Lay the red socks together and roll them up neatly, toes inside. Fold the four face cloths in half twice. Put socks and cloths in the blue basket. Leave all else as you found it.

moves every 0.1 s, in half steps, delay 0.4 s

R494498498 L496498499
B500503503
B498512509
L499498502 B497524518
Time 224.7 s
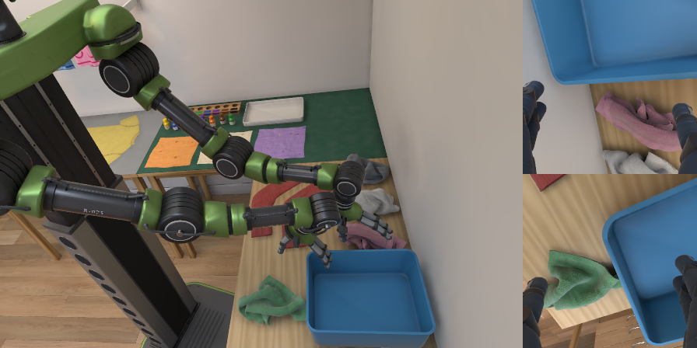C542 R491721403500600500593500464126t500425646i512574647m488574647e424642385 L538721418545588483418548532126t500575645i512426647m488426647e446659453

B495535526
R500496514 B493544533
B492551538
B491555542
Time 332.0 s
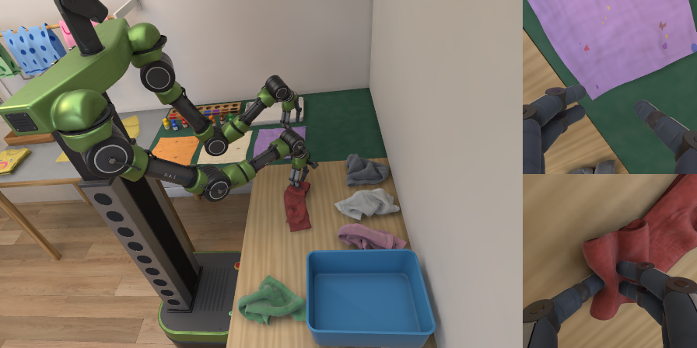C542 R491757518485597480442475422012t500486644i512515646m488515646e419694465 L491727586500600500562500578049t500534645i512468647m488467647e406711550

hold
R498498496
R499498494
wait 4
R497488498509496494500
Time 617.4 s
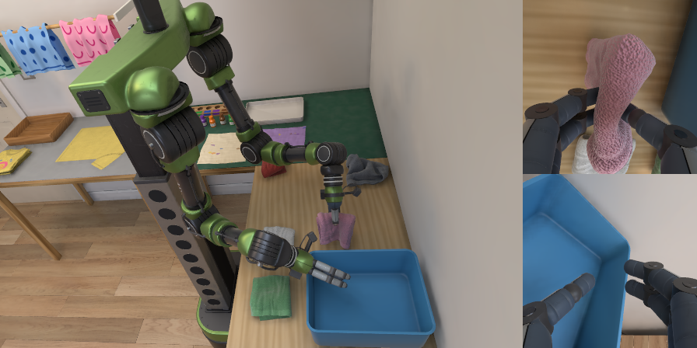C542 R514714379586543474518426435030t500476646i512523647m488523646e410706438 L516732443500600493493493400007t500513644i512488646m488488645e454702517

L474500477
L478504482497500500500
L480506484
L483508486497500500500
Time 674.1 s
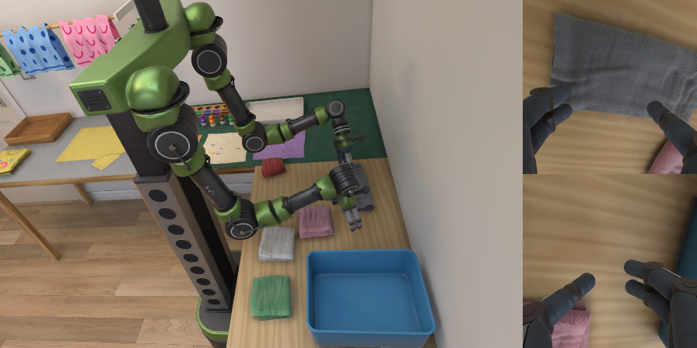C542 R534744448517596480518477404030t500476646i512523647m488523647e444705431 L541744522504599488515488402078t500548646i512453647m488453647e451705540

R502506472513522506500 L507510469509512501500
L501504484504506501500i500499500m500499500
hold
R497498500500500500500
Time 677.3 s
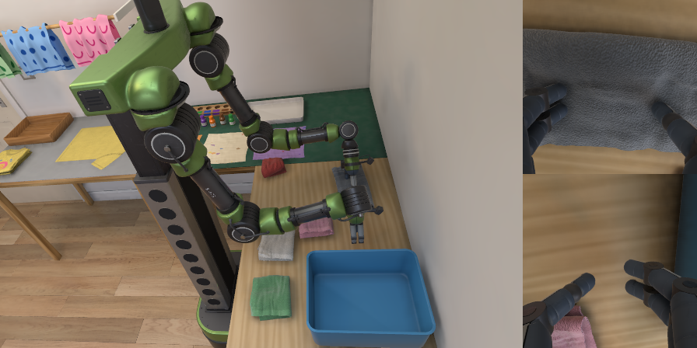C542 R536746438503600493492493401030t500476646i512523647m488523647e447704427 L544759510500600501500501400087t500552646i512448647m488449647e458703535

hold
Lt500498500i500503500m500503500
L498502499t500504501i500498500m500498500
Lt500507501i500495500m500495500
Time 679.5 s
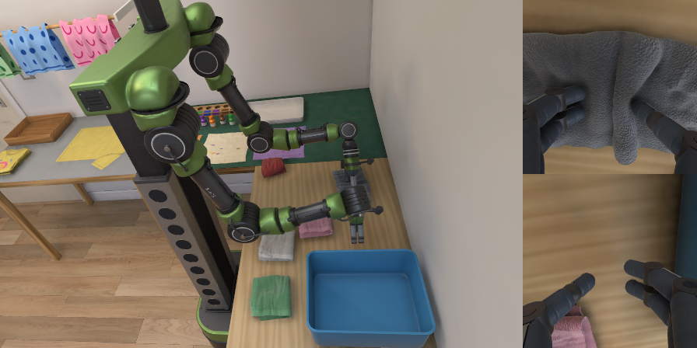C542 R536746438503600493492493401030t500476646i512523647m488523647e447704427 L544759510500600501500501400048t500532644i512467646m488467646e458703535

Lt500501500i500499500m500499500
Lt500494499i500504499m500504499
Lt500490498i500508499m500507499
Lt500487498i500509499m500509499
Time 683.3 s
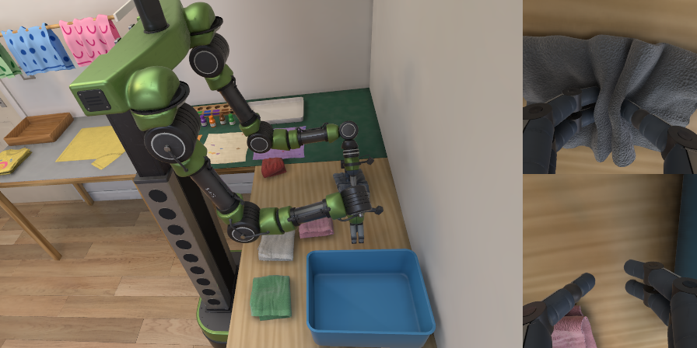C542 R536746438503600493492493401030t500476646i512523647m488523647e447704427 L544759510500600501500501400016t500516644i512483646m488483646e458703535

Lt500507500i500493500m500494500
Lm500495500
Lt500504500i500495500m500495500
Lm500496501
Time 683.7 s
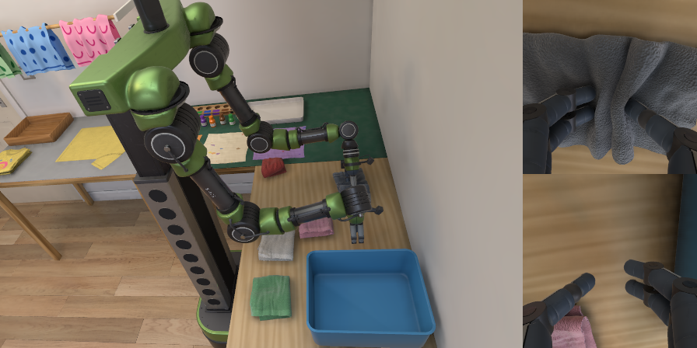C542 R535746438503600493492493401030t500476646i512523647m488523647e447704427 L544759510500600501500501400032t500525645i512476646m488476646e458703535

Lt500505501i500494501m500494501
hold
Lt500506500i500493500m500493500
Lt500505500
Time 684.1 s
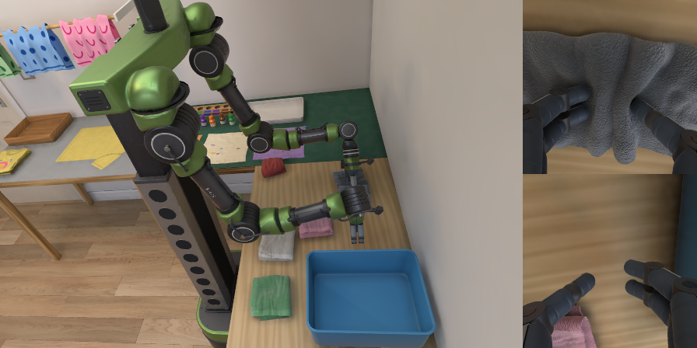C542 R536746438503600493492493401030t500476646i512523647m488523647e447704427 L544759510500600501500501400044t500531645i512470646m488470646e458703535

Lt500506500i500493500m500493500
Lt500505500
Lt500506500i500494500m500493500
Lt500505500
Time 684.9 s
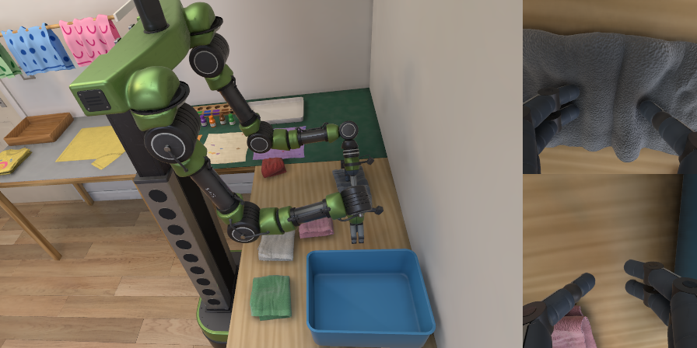C542 R536746438503600493492493401030t500476646i512523647m488523647e447704427 L544759510500600501500501400063t500541645i512460646m488460646e458703535

Lt500506500i500494500m500495500
hold
Lt500505500i500494500m500495500
Lt500503500i500496500
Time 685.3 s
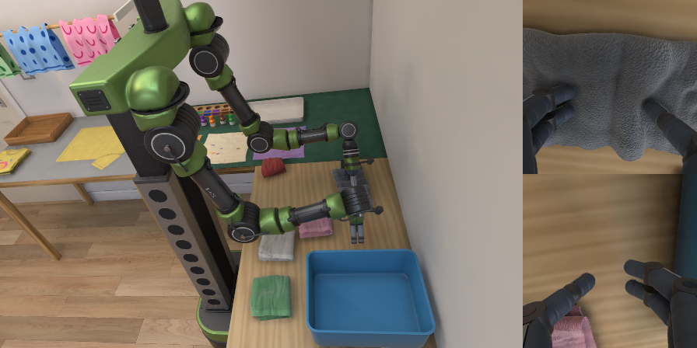C542 R536746438503600493492493401030t500476646i512523647m488523647e447704427 L544759510500600501500501400074t500546645i512455646m488455646e458703535

Lt500505500i500495500m500494500
L499502502
Lt500505500i500494500m500494500
hold
Lt500505500i500494500m500494500
hold
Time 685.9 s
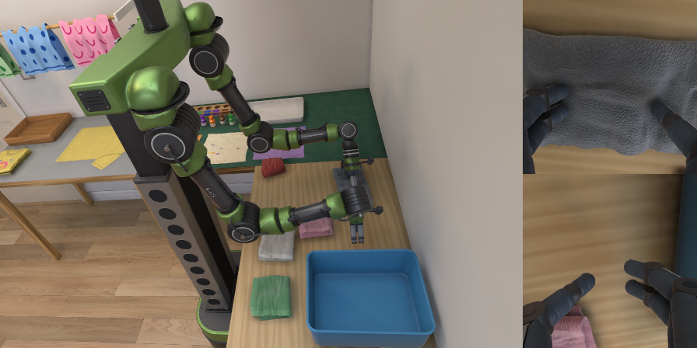C542 R536746438503600493492493401030t500476646i512523647m488523647e447704427 L544759510500600501500501400088t500553645i512448646m488448646e458703535

Lt500506500i500493500m500493500
hold
L497500500
L497494500t500497500i500502500m500501500
L497488500t500491501i500507501m500507501
L497484500t500486501i500511501m500511501
L497484500m500510501
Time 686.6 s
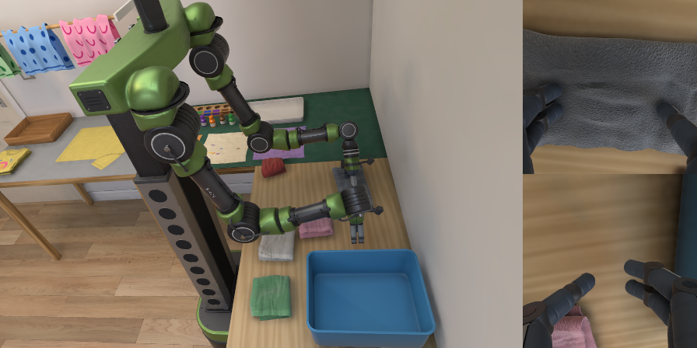C542 R536746438503600493492493401030t500476646i512523647m488523647e447704427 L544759510500600501500501400098t500558645i512443647m488443647e458703535

Lt500493500i500507500m500507500
Lt500509499i500494499m500494499
Lt500511499
Lt500507499i500496499m500496499
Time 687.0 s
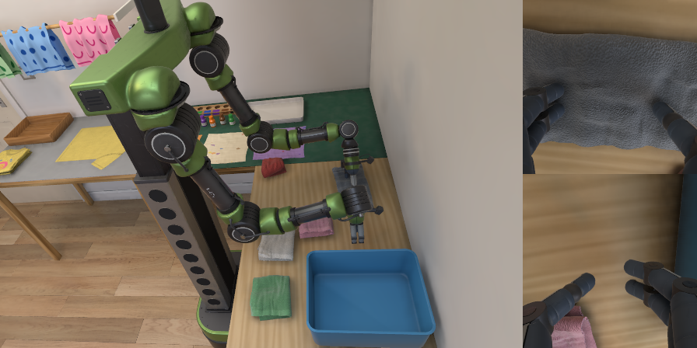C542 R536746438503600493492493401030t500476646i512523647m488523647e447704427 L544758510500600501500501400087t500551646i512447647m488447647e458703535

L500498500
Lt500496500i500504500m500504500
L500496500i500502500m500502500
Lt500492500i500505500m500505500
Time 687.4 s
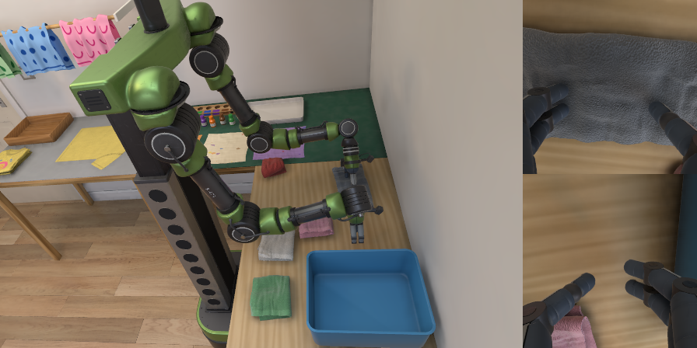C542 R536746438503600493492493401030t500476646i512523647m488523647e447704427 L544757510500600501500501400087t500552646i512448647m488448647e458703535

Lt500498500i500501500m500501500
L497498500t500494500i500505500m500505500
Lt500499500i500501500m500501500
Lt500495500i500504500m500504500
Lt500498500i500503500m500503500
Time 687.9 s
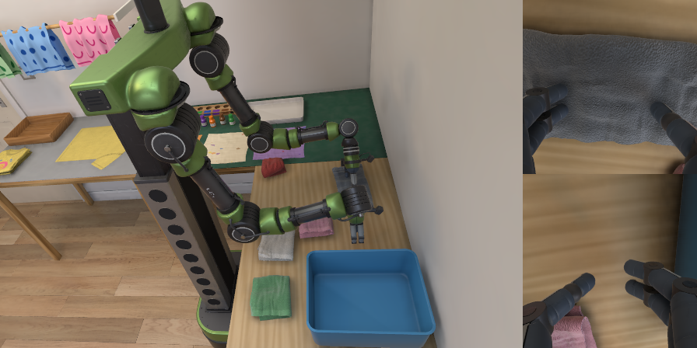C542 R536746438503600493492493401030t500476646i512523647m488523647e447704427 L544756510500600501500501400083t500550646i512450647m488450647e458703535

Lt500497500i500502500m500502500
Lt500493500i500506500m500506500
Lt500498500i500501500m500501500
Lt500495500i500505500m500505500
Lt500499500i500501500m500501500
Lt500501500i500503500m500503500
hold
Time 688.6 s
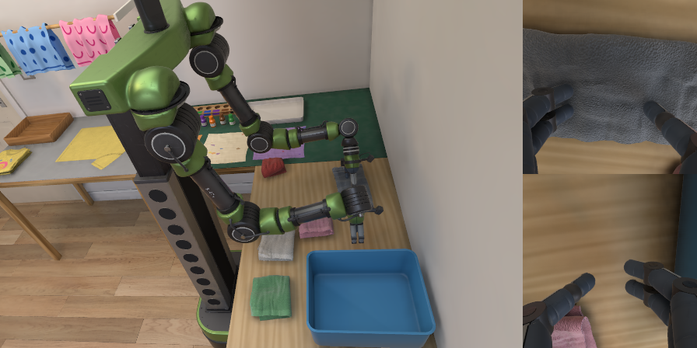C542 R536746438503600493492493401030t500476646i512523647m488523647e447704427 L544756511500600501500501400070t500542646i512456647m488456647e458703535

Li500501500
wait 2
L498504499
L498510499
L498514499
L497514500
L497510500
L497508500
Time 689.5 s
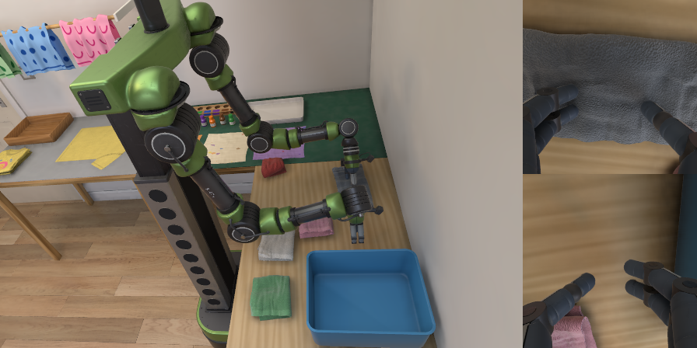C542 R536746438503600493492493401030t500476646i512523647m488523647e447704427 L544756510500600501500501400064t500541646i512460647m488460647e458703535

hold
hold
hold
Lt500497500i500502500m500502500
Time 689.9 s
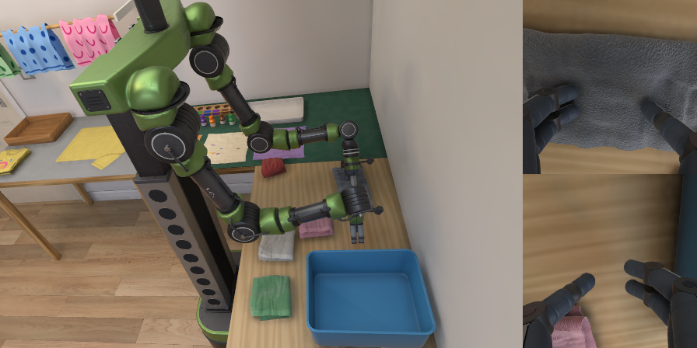C542 R536746438503600493492493401030t500476646i512523647m488523647e447704427 L544759510500600501500501400064t500541646i512460647m488460647e458703535

Lt500493499i500505499m500505499
Lt500489498i500509499m500509499
Lt500488498i500510499m500510499
Lt500489499i500509500m500509500
Lt500493500i500507500m500507500
Li500505500m500505500
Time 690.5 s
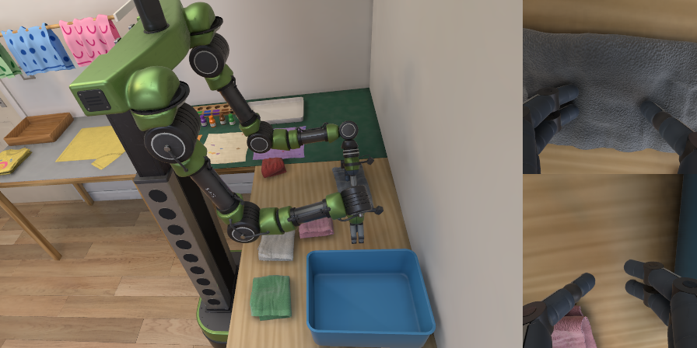C542 R536746438503600493492493401030t500476646i512523647m488523647e447704427 L544759510500600501500501400061t500539645i512461646m488461646e458703535

Li500504500m500504500
Lt500500501i500502500m500502500
Lt500502501i500500501m500500501
Lt500503501
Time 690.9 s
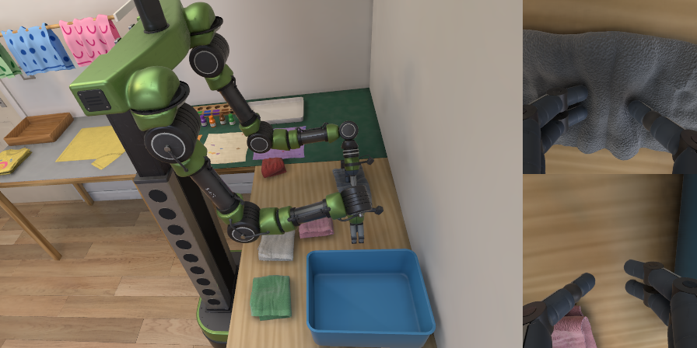C542 R536746438503600493492493401030t500476646i512523647m488523647e447704427 L544759510500600501500501400039t500527644i512470646m488471646e458703535

Lt500504501
Lt500500501
Lt500495499i500503499m500503499
Lt500491498i500507499m500507499
Lt500489497i500508498m500508498
Li500507499m500507499
Lt500494499i500506499m500506499
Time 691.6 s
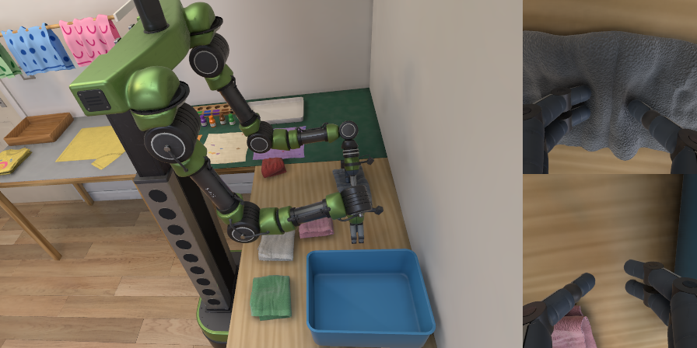C542 R535746438503600493492493401030t500476646i512523647m488523647e447704427 L544759510500600501500501400037t500527645i512473646m488473646e458703535

Lt500495499i500505499m500505499
Li500505500m500505500
Lt500496500i500505500
Lt500496500m500504500
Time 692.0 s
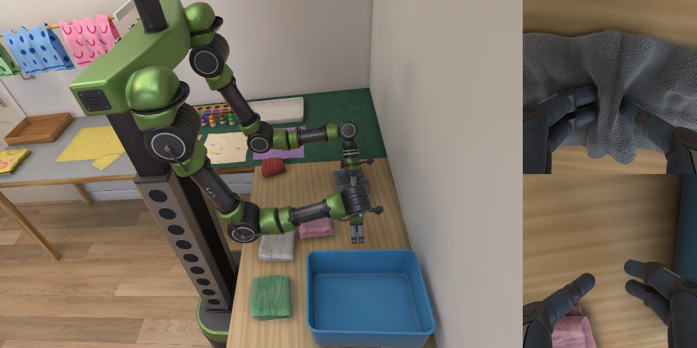C542 R536746438503600493492493401030t500476646i512523647m488523647e447704427 L544759510500600501500501400021t500517643i512479645m488480645e458703535

Lt500495499i500505499m500505499
Lt500495499i500506499m500505499
Lt500495499m500505499
Lm500505499
Lt500495499i500505499m500505499
Lt500494498i500506498m500506499
hold
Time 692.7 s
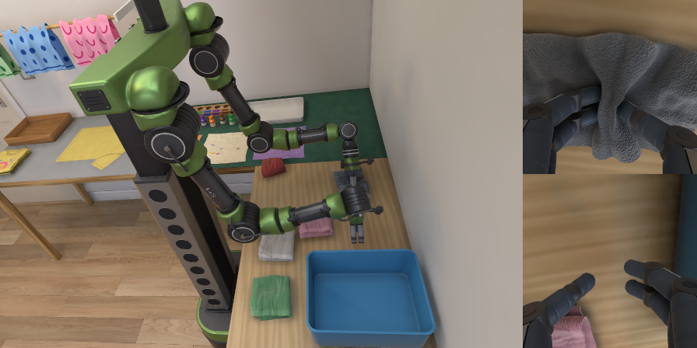C542 R536746438503600493492493401030t500476646i512523647m488523647e447704427 L544759510500600501500501400011t500513643i512484645m488485645e458703535

Lt500494498
hold
Li500506499
Lt500494498m500506498
hold
Li500506498
Lt500493498
hold
Li500506498
hold
Li500507498
L499490502
L497468500
L498450499497502500500m500506498
L498440499
L498438499t500493497m500506498
L498440499497500500500
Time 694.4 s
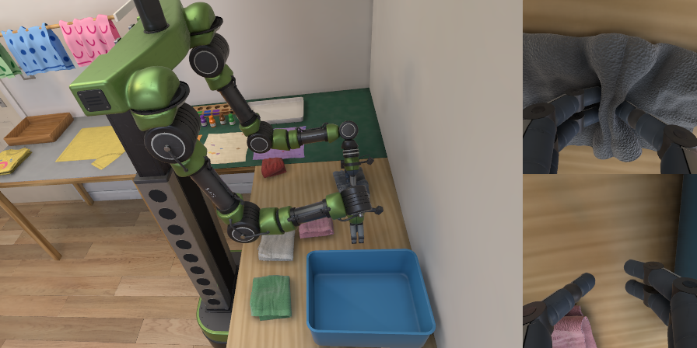C542 R536746438503600493492493401030t500476646i512523647m488523647e447704427 L544759510500600501500501400009t500512644i512486646m488486645e458703535

L498444499497502500500
L500448497
L498452496
L498456496497502500500
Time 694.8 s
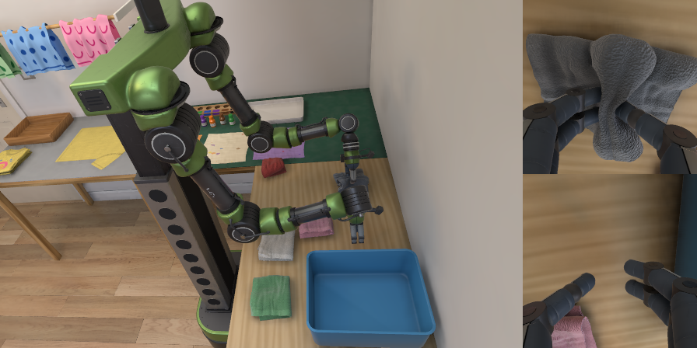C542 R536746438503600493492493401030t500476646i512523647m488523647e447704427 L544750510500600500499500400008t500512644i512486646m488486645e458703535

L499462494
L499466494
L497472493
L497478493497500500500
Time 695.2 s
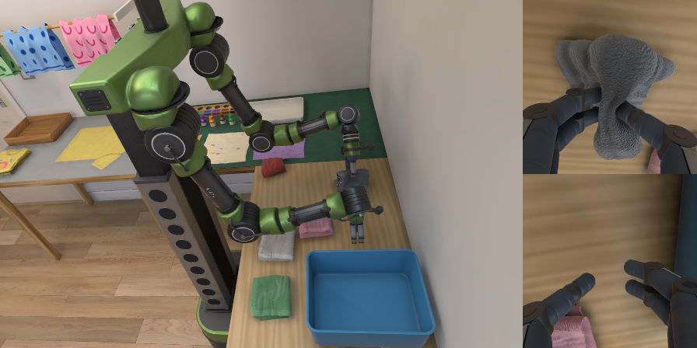C542 R536746438503600493492493401030t500476646i512523647m488523647e447704427 L544741510500600499498499400008t500512644i512486646m488486645e460702535

L497486491497502500500
L498490486496502499500
L499494477496504499500
L498494467496504499500
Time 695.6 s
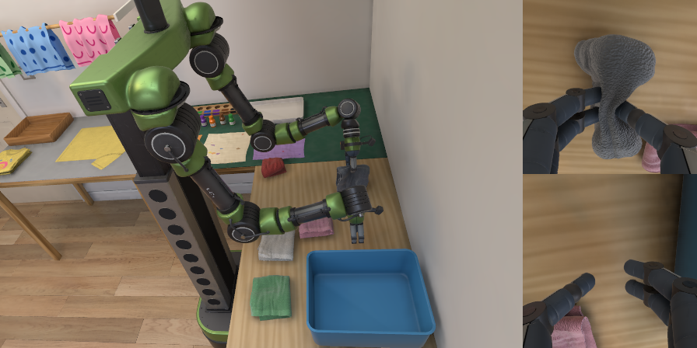C542 R536746438503600493492493401030t500476646i512523647m488523647e447704427 L544735509500600497498497400008t500512644i512486646m488486645e461702535

L499494456494504501500
L497494444
L497496437496504499500
L496496432496504499500
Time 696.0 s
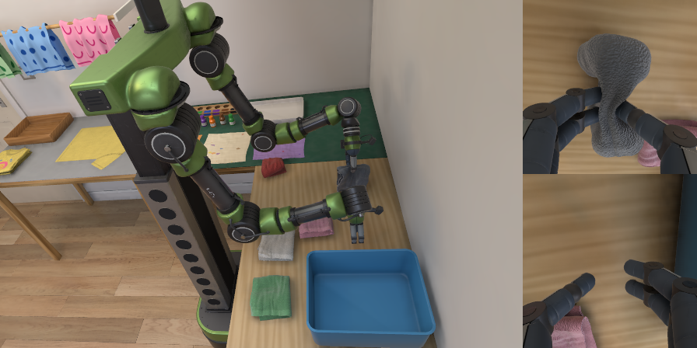C542 R536746438503600493492493401030t500476646i512523647m488523647e447704427 L544733506500600495497495400008t500512644i512486646m488486645e462702535

L499496428494504498500
L498496426493504500500
L497498437
L497498462
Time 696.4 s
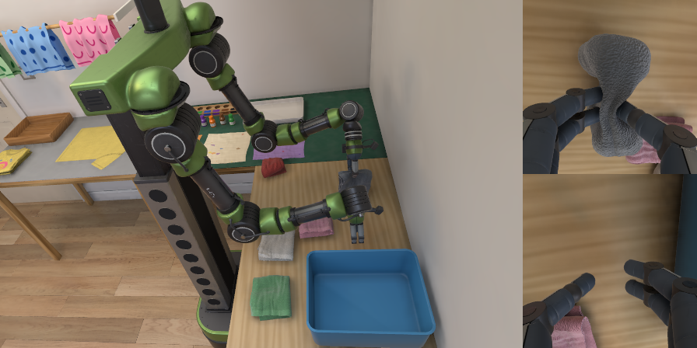C542 R536746438503600493492493401030t500476646i512523647m488523647e447704427 L544732498499600493494493400008t500512644i512486646m488487645e463701532

hold
hold
hold
hold
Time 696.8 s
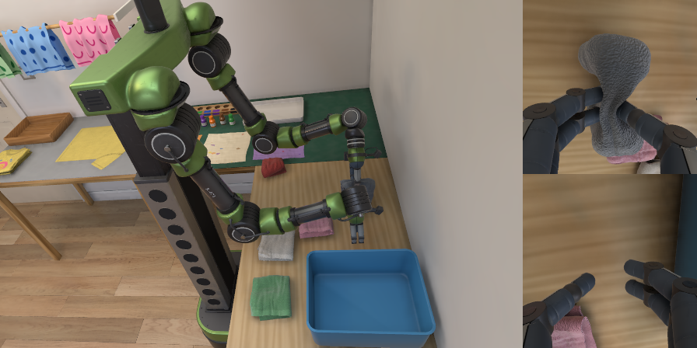C542 R536746438503600493492493401030t500476646i512523647m488523647e447704427 L544732485499599490492490401008t500512644i512486646m488487645e465700529

hold
hold
hold
hold
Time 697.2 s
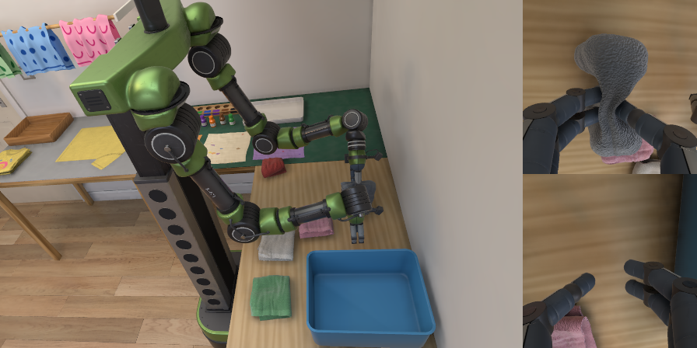C542 R536746438503600493492493401030t500476646i512523647m488523647e447704427 L544732483499599489492489401008t500512644i512486646m488487645e465700528

hold
hold
hold
hold
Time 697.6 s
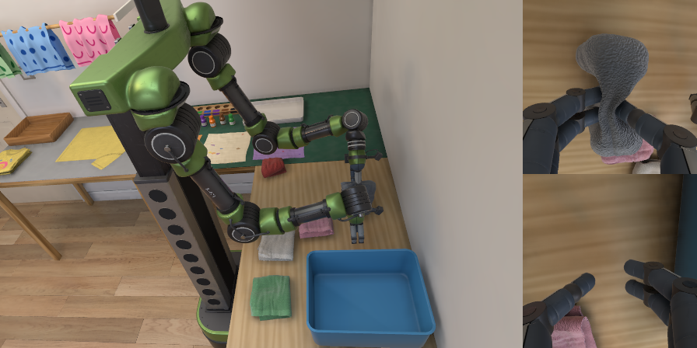C542 R536746438503600493492493401030t500476646i512523647m488523647e447704427 L544732483499599489492489401008t500512644i512486646m488487645e465700528

hold
hold
hold
hold
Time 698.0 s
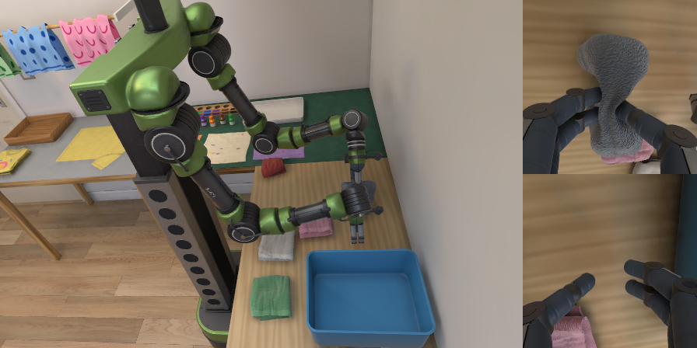C542 R536746438503600493492493401030t500476646i512523647m488523647e447704427 L544732483499599489492489401008t500512644i512486646m488487645e465700528

hold
hold
hold
hold
